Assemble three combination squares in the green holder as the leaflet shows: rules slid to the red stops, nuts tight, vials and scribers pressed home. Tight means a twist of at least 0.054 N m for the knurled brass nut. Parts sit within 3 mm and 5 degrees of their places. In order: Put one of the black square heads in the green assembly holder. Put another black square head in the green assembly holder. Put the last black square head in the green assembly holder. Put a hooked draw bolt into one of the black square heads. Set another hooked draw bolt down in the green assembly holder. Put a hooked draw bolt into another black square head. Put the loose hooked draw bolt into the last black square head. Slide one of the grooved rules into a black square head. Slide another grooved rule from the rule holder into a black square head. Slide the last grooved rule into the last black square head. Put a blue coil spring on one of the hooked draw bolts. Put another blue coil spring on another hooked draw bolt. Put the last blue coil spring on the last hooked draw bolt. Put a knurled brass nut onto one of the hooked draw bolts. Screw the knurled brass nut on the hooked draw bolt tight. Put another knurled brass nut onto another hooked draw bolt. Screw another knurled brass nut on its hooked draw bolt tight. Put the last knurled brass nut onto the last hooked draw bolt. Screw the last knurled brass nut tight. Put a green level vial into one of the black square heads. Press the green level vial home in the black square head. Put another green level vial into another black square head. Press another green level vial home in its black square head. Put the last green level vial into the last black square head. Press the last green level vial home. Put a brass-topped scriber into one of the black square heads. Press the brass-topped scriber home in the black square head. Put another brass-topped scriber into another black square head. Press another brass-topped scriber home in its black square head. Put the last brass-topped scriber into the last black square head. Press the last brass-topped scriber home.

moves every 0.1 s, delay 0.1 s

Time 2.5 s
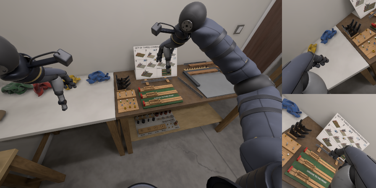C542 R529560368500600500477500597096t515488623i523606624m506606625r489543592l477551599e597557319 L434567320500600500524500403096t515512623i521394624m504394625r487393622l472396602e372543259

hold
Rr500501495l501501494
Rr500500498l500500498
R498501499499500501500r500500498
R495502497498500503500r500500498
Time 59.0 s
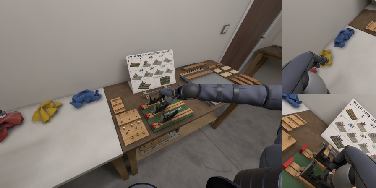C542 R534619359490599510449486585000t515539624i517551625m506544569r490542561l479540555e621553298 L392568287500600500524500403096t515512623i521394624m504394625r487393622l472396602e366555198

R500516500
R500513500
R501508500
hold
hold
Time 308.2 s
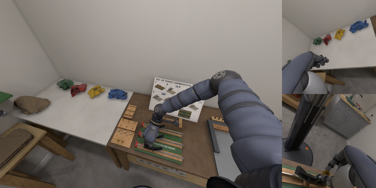C542 R517663315497600494449493414002t515534624i516559625m507545563r490542556l478542551e579559327 L392569287500600500524500403096t515512623i521394624m504394625r487393622l472396602e366556197

R500501500
R499504501501500500500
R498509501502500499500
R499510500e498511500
R500509499e504513498
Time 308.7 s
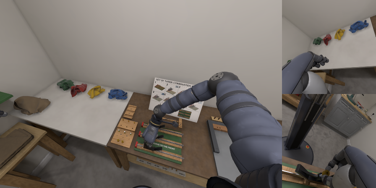C542 R516666315498600496449495414002t515534624i516559625m507545563r490542556l478542551e578560327 L392569287500600500524500403096t515512623i521394624m504394625r487393622l472396602e366556197

R501506500e504511498
R501504500e502506499
R501504500e502504499
hold
hold
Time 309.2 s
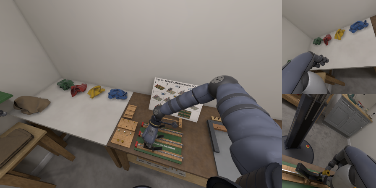C542 R516667315497600496449495414002t515535624i516559625m507545563r490542556l478542551e580564327 L392569287500600500523500403096t515512623i521394624m504394625r487393622l472396602e366556198

hold
hold
R500494500
R500489500e507496498
R500492500e506499498
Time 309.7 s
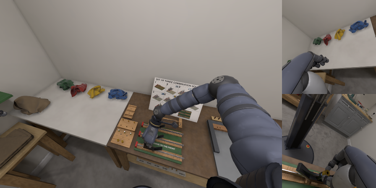C542 R516666315497600496449495414002t515534624i516559625m507545563r490542556l478542551e580564327 L392569287500600500524500403096t515512623i521394624m504394625r487393622l472396602e366556198

Re500500500
hold
hold
R500500500501500503500
R501500499502500506500e517507493
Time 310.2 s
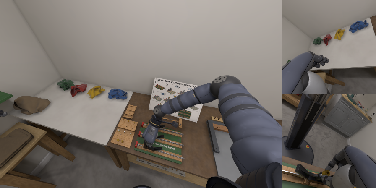C542 R516665315497600496449495414002t515534624i516559625m507545563r490542556l478542551e581563326 L392569287500600500524500403096t515512623i521394624m504394625r487393622l472396602e366556197

R502500499502500507500
R503501500502500507500
R501504500e511509494
R500507499e504509497
R500507500e498506500
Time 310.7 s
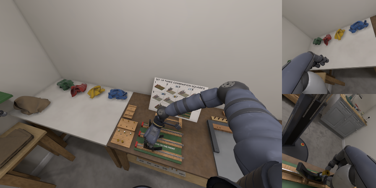C542 R516666315487599499449493414002t515534624i516559625m507545563r490542556l478542551e588568323 L392569287500600500523500403096t515512623i521394624m504394625r487393622l472396602e366556198

R499504500e499502500
R500502500e499501500
hold
hold
hold
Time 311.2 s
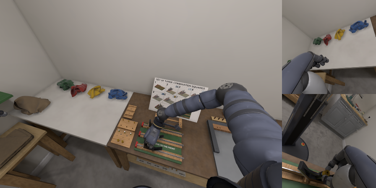C542 R516668315487599499449493414002t515534624i516559625m507545563r490542556l478542551e588569323 L392569287500600500524500403096t515512623i521394624m504394625r487393622l472396602e366556198

R499500499500521500500
R500501499500541500500
R501500498500546501500e530496484
R500500498501544501500
R498500499501536500500
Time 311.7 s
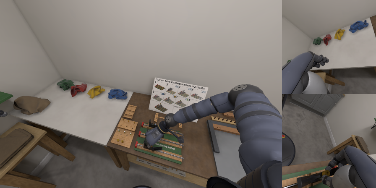C542 R516669315488599506412493454003t515534624i516559625m507545563r490542556l478542551e597568318 L392569287500600500523500403096t515512623i521394624m504394625r487393622l472396602e366556198

R498499500500526500500
R498499501500520500500e496493503
R499500500500518500500
R501500499501518500500
R500500499501522500500e505510496
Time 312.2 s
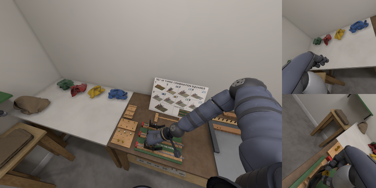C542 R517668315492599511400493498003t515534625i516558625m507545563r490542556l478542551e596562320 L392569287500600500523500403096t515512623i521394624m504394625r487393622l472396602e366556197

R497500500500534500500e516527487
R497500500500545500500e520544479
R499500500500549500500i502488496r500501500
R500500500501549500500
R498500501501549500500e476544498
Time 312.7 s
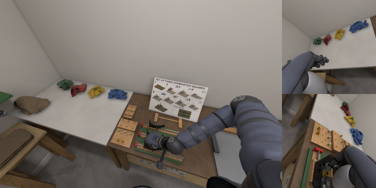C542 R516668315502599513425493565003t515534624i516559625m507545563r490543556l478542551e601577314 L392569287500600500523500403096t515512623i521394624m504394625r487393622l472396602e366556198

R497500501501550499500
R497500501501550499500e462542499
R498500501501550500500
R498500501501550500500e463537492
R498501501500547500500e465531492
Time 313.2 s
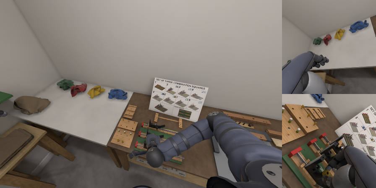C542 R516669315512599506507493599003t515534624i516559625m507545563r490543556l478542551e585600311 L392569287500600500524500403096t515512623i521394624m504394625r487393622l472396602e366556197

R498501501500540500500e461503512
R498500501500534499500e458478528
R499500503501534499500e462473526
R499500503500541500500e469481516
R499500502500541500500e478488510
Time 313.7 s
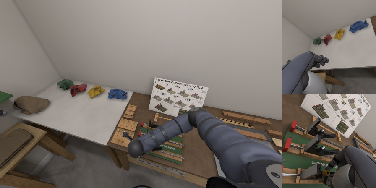C542 R516668315514599497572492569002t515534624i516559625m507545563r490543556l478542551e566600318 L392569287500600500524500403096t515512623i521394624m504394625r487393622l472396602e366556197

R499500501500525500500
hold
hold
hold
hold
hold
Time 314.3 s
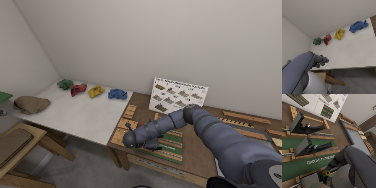C542 R516668315512599493589492544002t515535624i516559625m507545563r490543556l478542551e560597320 L392569287500600500524500403096t515512623i521394624m504394625r487393622l472396602e366556198

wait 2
R499500500t502509497i501491497
Rt500502499i500498499
R499500500500501500500t500499500i500501500
Rt500497500i500502500
Rt500496500i500503500
Rt500496500
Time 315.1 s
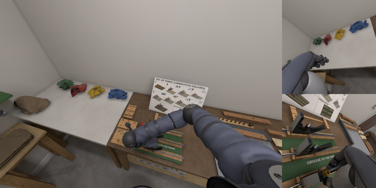C542 R516668315512599493590492544006t514533624i515562626m507545563r490543556l478542551e560597320 L392569287500600500523500403096t515512623i521394624m504394625r487393622l472396602e366556198

Ri499502500
Ri500501500m500500502r500499502l500499502
R501500500500497500500t501499500m500497504r500497504l500499503
R501500500502491502500m499499507r500498506l501498506e501493503
R501499500503485503500m499500504r500500504l500500504
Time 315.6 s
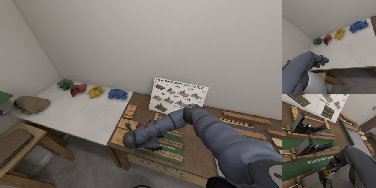C542 R516668315512599494588492547009t515529624i515565626m507543566r490541559l478541553e560597320 L392569287500600500524500403096t515512623i521394624m504394625r487393622l472396602e366556198

R501498499504482503500m500500503r500500503l500499502
R501498499504482503500m500500502r500500502l500500502
R501498499504482504500
R501499499503478503500m500500502r500500502e507487506
R501499500501465502500m500500502r500500502l500500502
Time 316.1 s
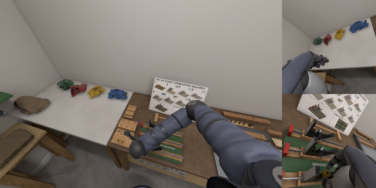C542 R516668315506600504568493573010t515529624i516565626m506543570r490541564l478540557e563592322 L392569287500600500524500403096t515512623i521394624m504394625r487393622l472396602e366556198

R501498500500452501500m500500502e526481504
R501498499500447501500m500500502r500500502e547489495
R501498499500447501500l501499501e561494485
R502498500500447501500m500501502e567491477
R502498500500446501500e568486471
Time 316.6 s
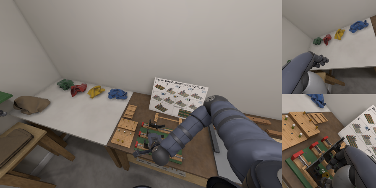C542 R516667315499600506484494599010t515529624i516565626m507543573r490541566l479539560e581585321 L392569287500600500523500403096t515512623i521394624m504394625r487393622l472396602e366556198

R501498501500446501500e558480472
R500498501500446501500
R499498502500446501500
R499500502500446501500
R499500502499447501500
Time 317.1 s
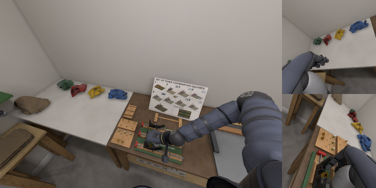C542 R516666315495600503408494538010t515529624i516564625m507544574r490541566l479539560e603572313 L392569287500600500524500403096t515512623i521394624m504394625r487393622l472396602e366556198

R499500503499447501500i499501500
R499501503499447500500e456477524 Le501500500
R499501502499446500500e463496517 Le499500500
R501502501499446499500e471513511
R500502501499447499500e474524508
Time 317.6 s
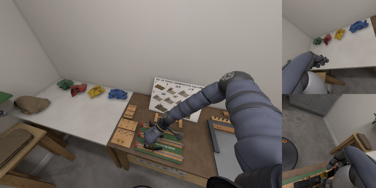C542 R516667315494600496419493442011t515528624i515565625m507544574r490541566l479539560e586558325 L392569287500600500524500403096t515512623i521394624m504394625r487393622l472396602e366556197

R500503502500447499500e476530505
R500503502500447500500e470529505
R499502501500447500500
R498501500500453500500
R497500500500473499500
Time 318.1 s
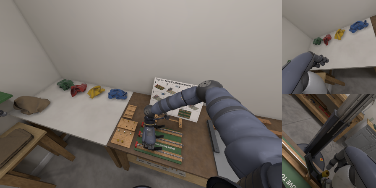C542 R516668315500600493505493400011t515528624i515565625m507544574r490541566l479539560e570570328 L392569287500600500524500403096t515512623i521394624m504394625r487393622l472396602e366556197

hold
hold
hold
R501500500
hold
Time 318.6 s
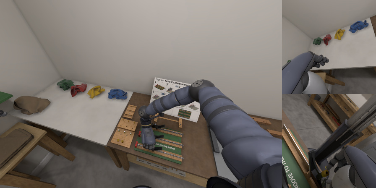C542 R516668315502600493519493402011t515528624i515565625m507544574r490541566l479539560e563570329 L392569287500600500523500403096t515512623i521394624m504394625r487393622l472396602e366556198

hold
R500500499
hold
hold
hold
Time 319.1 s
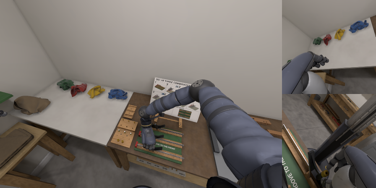C542 R516668315502600493519493402011t515528624i515565625m507544574r490541566l479539560e563570329 L392569287500600500523500403096t515512623i521394624m504394625r487393622l472396602e366556198

Rt500502500i500498500
Rt500505500i501495500
Ri501495500
Rt500504500i501495500
Rt500499500
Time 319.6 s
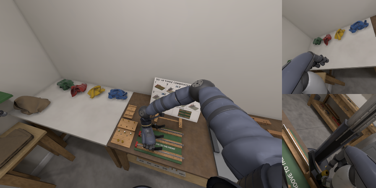C542 R516668315502600493519493402005t515532624i516561626m507544574r490541566l479539560e563570329 L392569287500600500524500403096t515512623i521394624m504394625r487393622l472396602e366556198

Rt500504498i500495498m500500499r500500499l500500499
Rt501509497i501491497m500500497r500500497l500500498
Rt501514496i502489496l501500497
Ri502489496m500500497r500500497
R500500500500516500500m500500497r500500497l501501497
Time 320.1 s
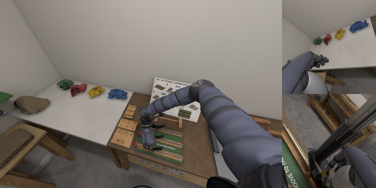C542 R516668315502600493519493402003t515533624i516559625m507544572r490541564l479539558e563570329 L392569287500600500524500403096t515512623i521394624m504394625r487393622l472396602e366556198

R501500500500538500500t501513496i501488496m500500497
R502499500500550501500i502488496m500500497r499500497l500500498
R501499499500553501500t502513496m500500497r499500497l500500498
R501500499500554500500m500500497l500500498
R500500499500554500500t504513496m500500497r500501497l500501498
